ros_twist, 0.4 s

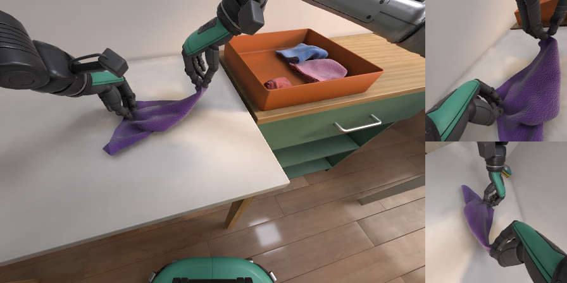R 591 26 869, 9 1 -100, 14 99 2, 0, tips 16 40 124, 16 57 125, 4 52 126, -13 48 122, -27 50 109. L 536 215 818, 2 -2 -100, -100 -2 -2, 2, tips 17 -38 124, 25 -56 125, 5 -55 125, -13 -50 122, -28 -51 110. Base. Head 0 32. Camera 245 0 1087, 59 0 -80, 0 -100 0

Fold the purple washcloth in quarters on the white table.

right_twist: {linear: {x: 0.000, y: 0.000, z: 0.000}, angular: {x: 0.00, y: 0.00, z: 0.00}}
right_gripper: {position: 0.000}
right_thumb: {thumb_x: 0.000, thumb_y: 0.000, thumb_z: 0.000}
right_index: {index_x: 0.000, index_y: 0.000, index_z: 0.000}
right_middle: {middle_x: 0.000, middle_y: 0.000, middle_z: 0.000}
right_ring: {ring_x: 0.000, ring_y: 0.000, ring_z: 0.000}
right_little: {little_x: 0.000, little_y: 0.000, little_z: 0.000}
left_twist: {linear: {x: 0.000, y: 0.000, z: 0.000}, angular: {x: 0.00, y: 0.00, z: 0.00}}
left_gripper: {position: 0.000}
left_thumb: {thumb_x: 0.000, thumb_y: 0.000, thumb_z: 0.000}
left_index: {index_x: 0.000, index_y: 0.000, index_z: 0.000}
left_middle: {middle_x: 0.000, middle_y: 0.000, middle_z: 0.000}
left_ring: {ring_x: 0.000, ring_y: 0.000, ring_z: 0.000}
left_little: {little_x: 0.000, little_y: 0.000, little_z: 0.000}
cmd_vel: {linear: {x: 0.000, y: 0.000}, angular: {z: 0.000}}
head: {pan: 0.00, tilt: 0.00}
